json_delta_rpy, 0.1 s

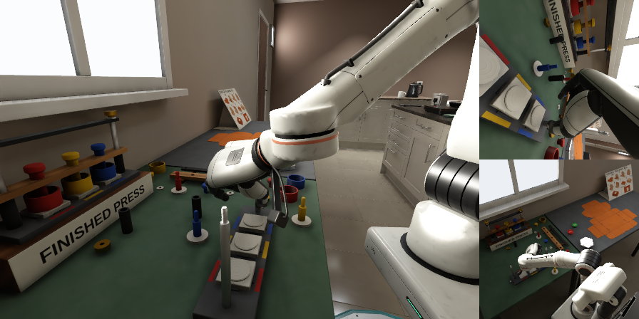R 527 -45 63, -16 -61 -78, 95 -30 4, 43, tips 21 22 177, 21 111 178, 9 62 105, -14 59 92, -30 55 83. Base. Camera 509 453 337, 4 -94 -33, -100 -4 0

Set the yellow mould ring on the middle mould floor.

{"arm": {"position": {"x": 17.3, "y": -17.2, "z": 7.5}, "rotation": {"roll": 4.1, "pitch": -2.5, "yaw": -3.0}, "grip": 0.32, "ring": {"ring_x": 0.0, "ring_y": -1.0, "ring_z": 0.8}}}
